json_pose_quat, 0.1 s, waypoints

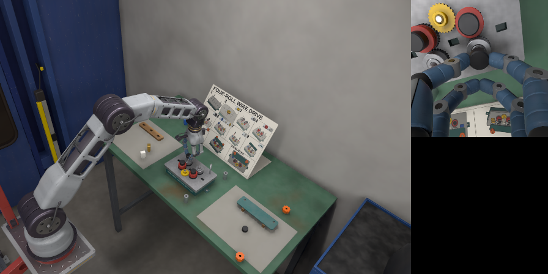R 946 -83 104, 0 1 -100, 27 96 1, 19, tips 18 -17 146, 18 18 146, -18 5 143, -18 -6 143. Base. Camera 125 -819 1156, 59 48 -65, 69 -72 9
{"arm": {"position": [0.946, -0.083, 0.104], "rotation": [0.000, 0.138, 0.990, 0.004], "gripper": 0.019, "thumb": [0.018, -0.017, 0.146], "index": [0.018, 0.018, 0.146], "middle": [-0.018, 0.005, 0.143], "ring": [-0.018, -0.006, 0.143]}, "base": [0.000, 0.000, 0.000]}

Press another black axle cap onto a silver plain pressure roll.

{"arm": {"rotation": [0.001, 0.138, 0.990, 0.005], "gripper": 0.005, "thumb": [0.018, -0.003, 0.140], "index": [0.018, -0.003, 0.137], "middle": [-0.018, -0.007, 0.137], "ring": [-0.018, 0.007, 0.137]}, "base": [-0.001, 0.000, 0.000]}
